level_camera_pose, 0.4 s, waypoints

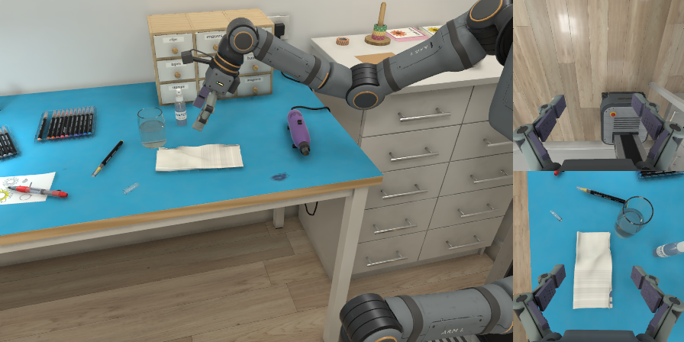R -143 504 936, -50 87 -6, -11 0 99, 106. L 157 731 353, 0 100 0, -25 0 97, 106. Camera 1367, 0 58 82, 100 -1 0
R464626484450587494489500599106 L539683338500600500475500597106

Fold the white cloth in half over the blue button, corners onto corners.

done
